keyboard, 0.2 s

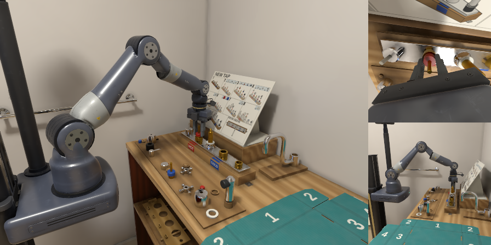R 70 423 1032, 0 100 0, 80 0 -60, 32. Base. Camera 510, 0 34 94, 100 1 0

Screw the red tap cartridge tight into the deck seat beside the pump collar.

> f1 z13
